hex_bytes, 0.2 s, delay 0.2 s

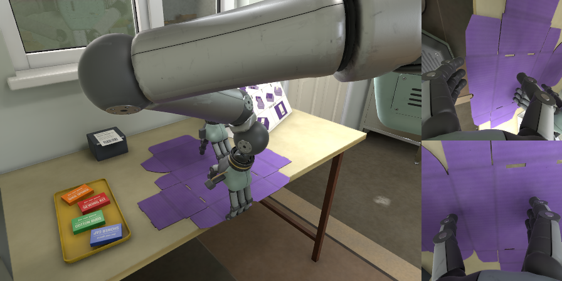R 4 513 841, 0 100 0, 60 0 -80, 126, tips 0 -75 145, 23 74 147, 0 74 147, -23 74 147. L 26 491 613, -25 92 31, -55 -39 74, 96, tips 0 57 145, 23 -57 147, 0 -57 147, -23 -57 147. Base. Camera 544, -1 46 89, 100 2 0

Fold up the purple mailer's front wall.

7FB8028048008008000008008008008008008008008008008008008007D27DC7E47D87FA7FE4898007E9802800800800800800800800800800800800800
